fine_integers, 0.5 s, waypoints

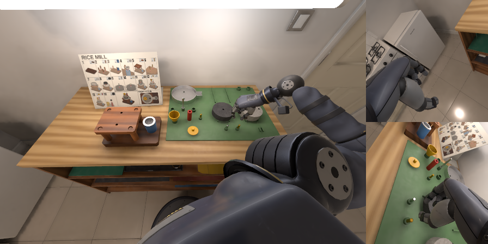R 285 -479 104, 3 -2 -100, 78 63 1, 11, tips 15 28 124, 15 65 126, 6 44 74, -10 40 66, -21 39 60. L 300 500 201, 0 -1 -100, -88 -48 0, 37, tips 15 -11 124, 15 -83 125, 6 -44 74, -10 -40 66, -21 -39 60. Base. Head -34 52. Camera 113 -42 553, 52 -35 -78, -56 -83 0
28484,-47874,10383,13449,28036,-43,1095,1496,2825,12438,1515,6487,12553,632,4352,7427,-996,4030,6633,-2123,3908,5952,30043,49995,20075,26972,-16014,40,3713,1527,-1120,12404,1541,-8282,12517,630,-4384,7392,-980,-4033,6596,-2098,-3901,5953,0,0,0,-5890,8998

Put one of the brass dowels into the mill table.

26619,-49752,7708,12896,28635,-44,1103,1464,2890,12399,1496,6540,12559,624,4344,7494,-1000,4041,6641,-2056,3865,5955,30067,50016,20051,26977,-16014,33,3724,1531,-1110,12403,1552,-8293,12537,632,-4362,7317,-982,-4033,6578,-2156,-3910,5900,0,0,-4,-5887,8995
